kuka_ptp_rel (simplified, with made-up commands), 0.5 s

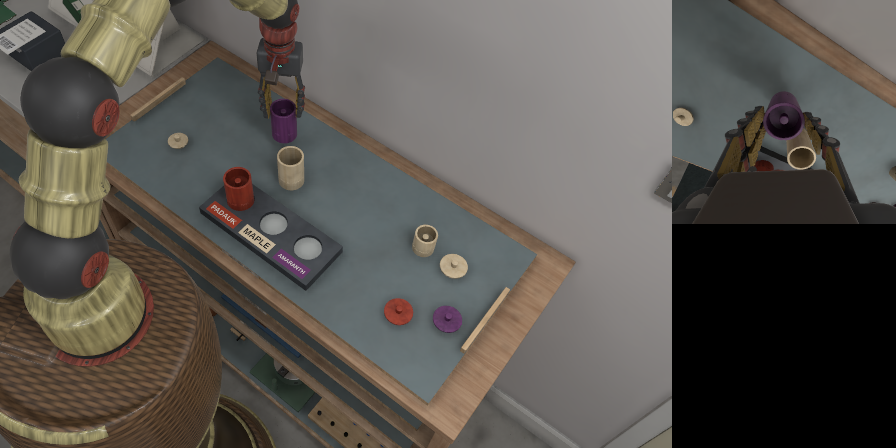R joints 9 31 31 75 0 42 -18, 676 -101 152, 0 0 -100, 16 -99 0, 60. Torso joints 420. Base. Camera -311 -482 1232, 55 13 -83, 28 -96 3

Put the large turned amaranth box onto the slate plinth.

PTP_REL {A1 4.13, A2 -10.56, A3 1.39, A4 9.10, A5 0.00, A6 0.16, A7 -4.13}
GRIP(53.8)
